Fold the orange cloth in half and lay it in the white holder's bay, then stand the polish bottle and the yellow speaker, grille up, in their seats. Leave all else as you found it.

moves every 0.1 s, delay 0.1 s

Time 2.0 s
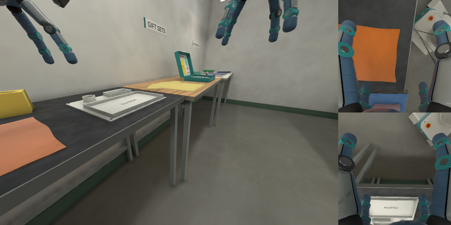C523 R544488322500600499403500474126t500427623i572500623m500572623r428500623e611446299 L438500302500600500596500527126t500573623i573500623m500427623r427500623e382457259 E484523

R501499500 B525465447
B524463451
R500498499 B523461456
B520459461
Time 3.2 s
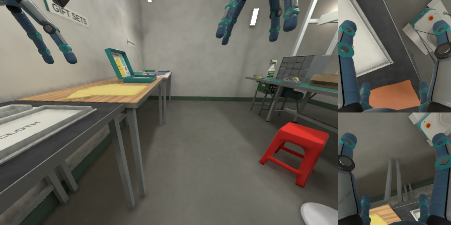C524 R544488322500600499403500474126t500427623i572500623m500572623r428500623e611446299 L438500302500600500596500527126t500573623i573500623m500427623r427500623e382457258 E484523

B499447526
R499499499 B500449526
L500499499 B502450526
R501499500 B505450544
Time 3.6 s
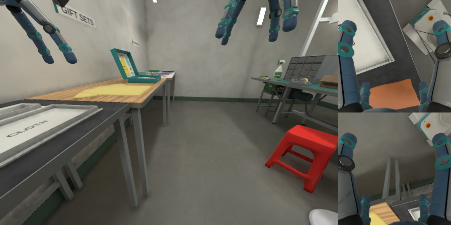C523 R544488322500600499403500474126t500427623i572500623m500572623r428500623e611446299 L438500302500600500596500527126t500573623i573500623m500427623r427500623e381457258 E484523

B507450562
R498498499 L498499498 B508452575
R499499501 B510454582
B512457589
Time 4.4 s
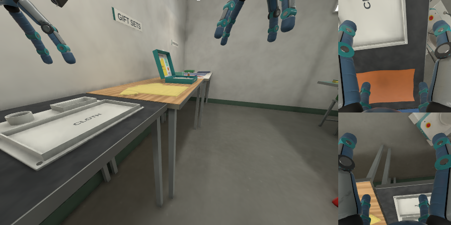C523 R543488322500600499403500474126t500427623i572500623m500572623r428500623e611446300 L437500302500600500596500527126t500573623i573500623m500427623r427500623e381457258 E484523

R499499500500499500500 L499499499500499500500 B518472609
B520476610
R500499500 L500499500 B520479610
B521482611
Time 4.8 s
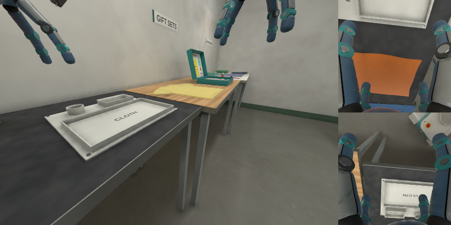C523 R543488323500600499404500473126t500427623i572500623m500572623r428500623e611446300 L437500302500600500596500528126t500573623i573500623m500427623r427500623e381457258 E484523

R499498499 B521486608
B521489605
L499499500 B521492602
B522495594
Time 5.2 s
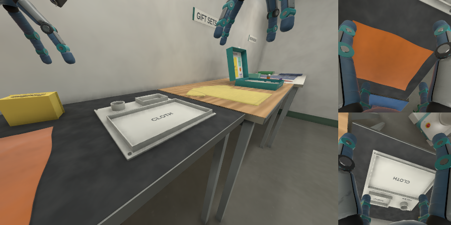C523 R543488322500600499404500473126t500427623i572500623m500572623r428500623e610446300 L437500302500600500596500528126t500573623i573500623m500427623r427500623e381457258 E484523

R500499499 B521498584
B519500576
B517503563
L501498500 B516505550
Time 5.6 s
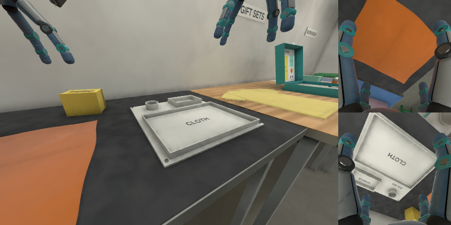C523 R543488322500600499404500473126t500427623i572500623m500572623r428500623e610446300 L437500302500600500596500528126t500573623i573500623m500427623r427500623e381457258 E484523

R501499500500501500500 L501499501500501500500 B513507539
B510509527
B508510516
R502498497 L502498499 B505511506
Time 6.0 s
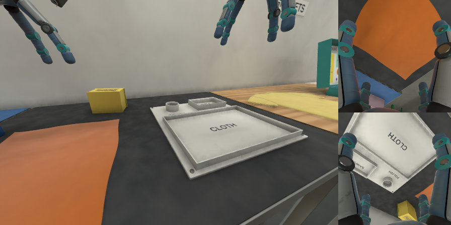C523 R543488322500600499403500474126t500427623i572500623m500572623r428500623e611446300 L437500302500600500596500527126t500573623i573500623m500427623r427500623e381457258 E484523

hold
hold
hold
hold
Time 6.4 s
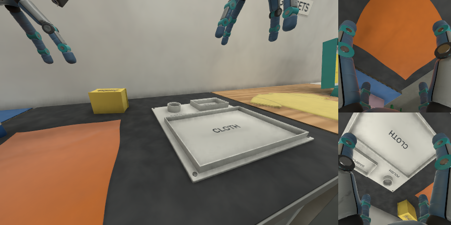C523 R544488322500600499403500474126t500427623i572500623m500572623r428500623e611446299 L437500302500600500596500527126t500573623i573500623m500427623r427500623e381457258 E484523

B500500500
E510502
E535507
E566513
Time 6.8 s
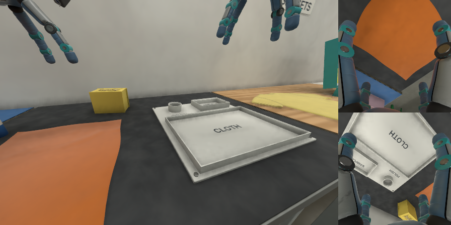C524 R548488320500600499402500478126t500427623i572500623m500572623r428500623e614446294 L441500305500600500597500523126t500573623i573500623m500427623r427500623e383457263 E487524

E589518
E592519
E574515
hold
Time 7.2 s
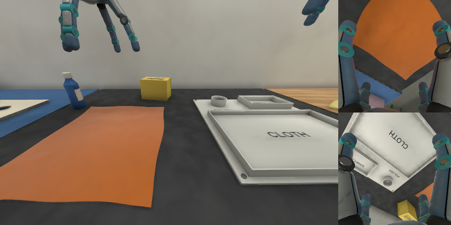C528 R578486297500600499401500515126t500427623i572500623m500572623r428500623e631444249 L472498321500600500599500487126t500573623i573500623m500427623r427500623e404455303 E508528

hold
L499498499
hold
hold
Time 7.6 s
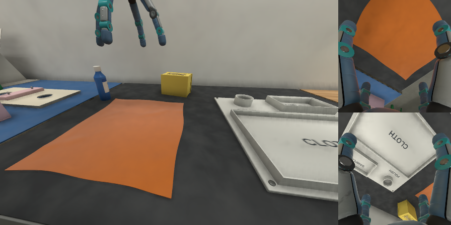C529 R582486292500600499402500521126t500427623i572500623m500572623r428500623e632444240 L479498323500600500598500480126t500573623i573500623m500427623r427500623e409455309 E512529

L500499499
hold
Li501500500r499500500
Li507500497r493500497
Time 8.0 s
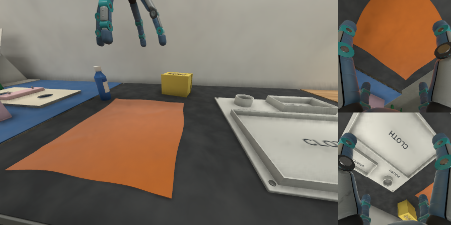C529 R582486292500600499402500521126t500427623i572500623m500572623r428500623e632444240 L479498323500600500598500480126t500573623i573500623m500427623r427500623e409455309 E512529

Li513500493r487500493
Li519500488r481500488
hold
Li512500491r488500491
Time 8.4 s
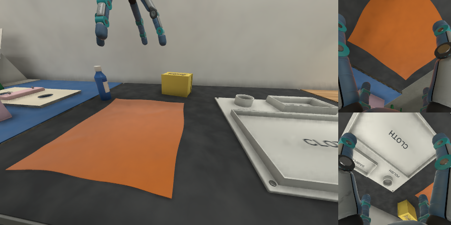C529 R582486292500600499402500521126t500427623i572500623m500572623r428500623e632444240 L479498323500600500598500480126t500573623i590500614m500427623r410500614e409455309 E512529

hold
hold
hold
Ri501500499r499500499
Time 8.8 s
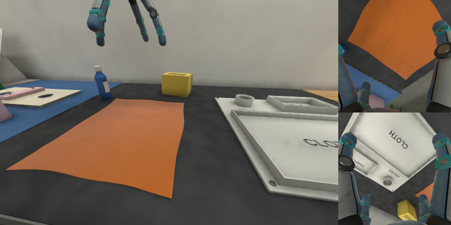C529 R582486292500600499402500521126t500427623i572500623m500572623r428500623e632444240 L479498323500600500598500480126t500573623i596500609m500427623r404500609e409455309 E512529

Ri507500497r493500497
Ri512500494r488500494
Ri519500489r481500489
hold
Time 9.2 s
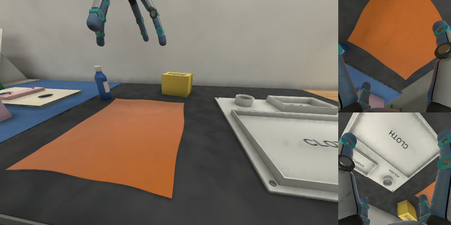C529 R582486292500600499402500521126t500427623i583500618m500572623r417500618e632444240 L479498323500600500598500480126t500573623i596500609m500427623r404500609e409455309 E512529

Ri511500492r489500492
Ri507500494r493500494
hold
hold
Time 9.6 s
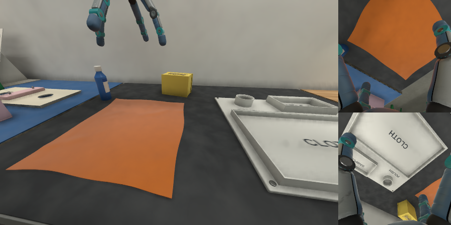C529 R582486292500600499402500521126t500427623i595500610m500572623r405500610e632444240 L479498323500600500598500480126t500573623i596500609m500427623r404500609e409455309 E512529

R494501500500503500500t500507500m500493500 L499501499500498500500t500492500m500508500
R488505501500507500500t500512500m500488500 L497504498500495500500t500488500m500512500
R478510502500513500500t500512500m500489500 L493508497500490500500t500489500m500511500
R469515503500517500500t500509499m500490499 L491511495500487500500t500491499m500510499
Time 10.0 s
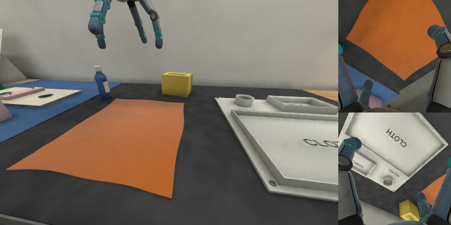C529 R577489292499600499405500531110t500438623i596500608m500562624r404500608e630444244 L477500322500600500599500488110t500562623i596500609m500438624r404500609e407456309 E512529

R463518505501520500500t500506500m500490500 L490514494500485500500t500493500m500511500
R461519505501522500500t500505500m500489500 L489515495500483500500t500495500m500511500
R461519505500523500500t500505500m500488500e477499528 L489515495500483500500t500495500m500512500
R461519505500523500500t500506500m500489500 L489515494500483500500t500494500m500512500
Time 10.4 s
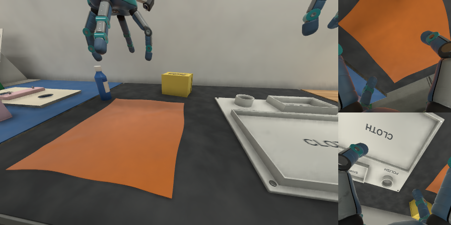C529 R561497295500600499420500560091t500445623i596500608m500550623r404500608e622445256 L473507320500600500599500512091t500554623i596500609m500450623r404500609e402458308 E512529

R460519505500523500500t500507500m500489500 L489515494500483500500t500493500m500512500
R460520504501522500500t500508500m500489500 L489515495500483500500t500492500m500510500
R461520505501522501500t500508500m500495500 L489514495500483500500t500492500m500505500
R461519505501523501500t500508500m500495500 L489514494500483500500t500492500m500504500
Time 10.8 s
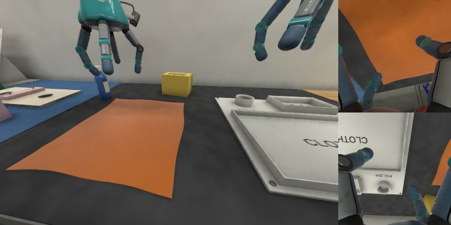C529 R544506297500600500444500583070t500454623i596500608m500538623r404500608e610446268 L468514318500600500593500537070t500545623i596500609m500462623r404500609e398461306 E512529

R461519504500523500500t500510500e466503522 L488515494500483500500t500490500
R460519505500523500500t500503499i500500501m500492498r500500501e465503520 L489515495500484500500t500494499i499500501m500512497r501500501
R461519505501523501500t500512497i497500503m500480494r503500503e464507519 L489515495500484500500t500498500i501500500m500501500r499500500
R461519505501523501500t500503499i500500501m500497499r500500501e464508517 L489515494500483500500t500498500
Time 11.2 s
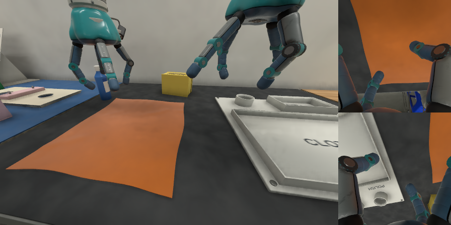C529 R527515300500600500475501597053t500463622i596500608m500530622r404500608e594448277 L464521316500600500581500559055t500537623i596500609m500469622r404500609e393463304 E512529

R461520505500522500500t500501501m500506502e462509515 L489515494500483500500
R460520504500522500500m500511503 L489515495500483500500
R462520504501522500500 L489515495500483500500i501500499r499500499
R463520505501522501500i501500499r499500499 L489514495500484500500
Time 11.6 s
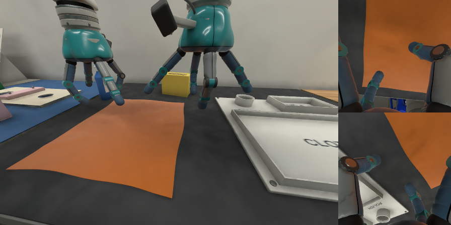C529 R510524302501600499508501600057t500464623i596500609m500535623r404500609e577453283 L459528314500600500563500577057t500536623i595500610m500465623r405500610e388466302 E512529

R465521504501521501500 L489514494500485500500
R469521503500519501500 L491513495500486500500
R478516502500514500500 L494510497501490500500
R487510501501509500500 L496506498500494500500
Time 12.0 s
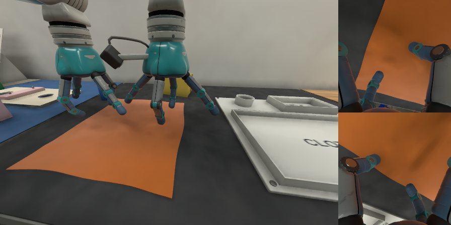C529 R498533304500600499535501594058t500464623i596500608m500535623r404500608e564459285 L455534313500600500547500588057t500535623i595500610m500465623r405500610e385468300 E512529

R494504500 L498503498500497500500
hold
hold
hold
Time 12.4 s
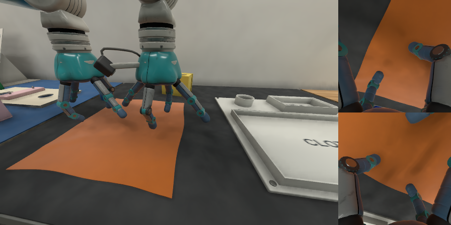C529 R496535304500600500538500592058t500464623i596500608m500535623r404500608e562460285 L454535312500600500544500590057t500535623i595500610m500465623r405500610e385469299 E512529

hold
hold
R500497499 L500497499
hold
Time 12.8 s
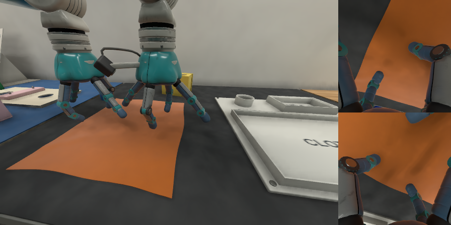C529 R496535304500600500538500592058t500464623i596500608m500535623r404500608e563460285 L454535312500600500545500590057t500535623i595500610m500465623r405500610e385469299 E512529

hold
hold
R500502499 L500501499501500500500
R499507498502500500500 L499507498503500500500
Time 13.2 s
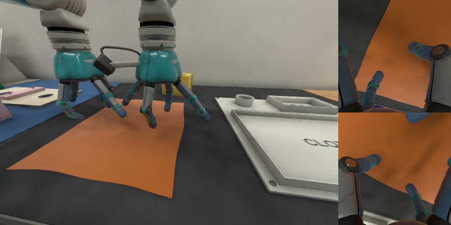C529 R496535304500600500538500592058t500464623i596500608m500535623r404500608e563460285 L454535312500600500545500590057t500535623i595500610m500465623r405500610e385469299 E512529

R498511497503500499500 L498511497503500499500
R498513497504501499500 L498512497504500499500
R499510498 L498509498
R500505498501500500500 L500504498
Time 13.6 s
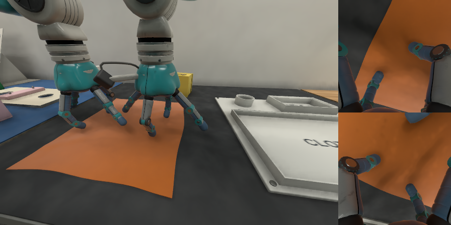C529 R496540304501600505539495592058t500464623i596500608m500535623r404500608e561462285 L454540312501600505544495589057t500535623i595500610m500465623r405500610e384471299 E512529

R500502499 L500501499
R500501499 L500501499
R500501499 L500501499
Lm500499500
R500501500 L500501500
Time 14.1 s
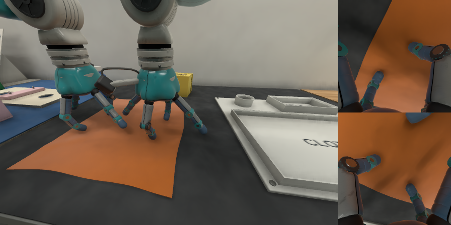C529 R495541304501600505539496592057t500465623i596500608m500535623r404500608e561462285 L454541312501600505545495589057t500535623i595500610m500465623r405500610e384472299 E512529

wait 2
Lm500499501
hold
Lm500498501
hold
R501500502 L500501501
R501500505 L501500505m500498502
R502500508 L501500508
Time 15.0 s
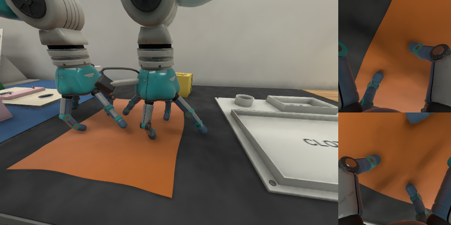C529 R496541304501600504538496592059t500463623i596500608m500535623r404500608e561463286 L454541312501600505545495589058t500535623i595500610m500464623r405500610e384472299 E512529

R502500510 L501501510
R502501511 L500502510m500503500
R502501510t500504500 L500502511m500507500
R502501511 L500502512m500510499
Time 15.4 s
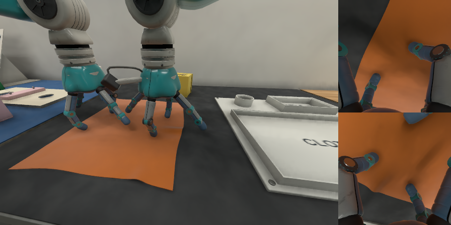C529 R496541308501600504538496592062t500460624i596500608m500535623r404500608e561464286 L455540315500600504544496590067t500535623i595500610m500455624r405500610e385472300 E512529

R502501511t500507499 L501502512m500513499
R502500511 L501501512m500515499
R503500511t500508499 L501500512m500516498
R502499508t500506499 L501500509m500515498
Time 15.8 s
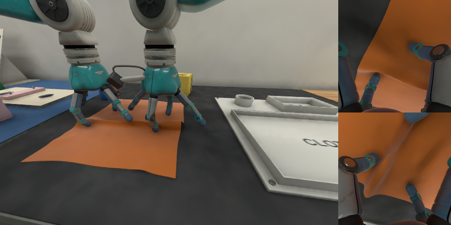C529 R497541312501600504539496592058t500464623i596500608m500535623r404500608e561465286 L455540319500600504544496590063t500535623i595500610m500459624r405500610e386473301 E512529

Lm500513498
Lm500507499
Rt500498500 Lm500504500
Rt500504501m500495500 Lt500495500m500505501
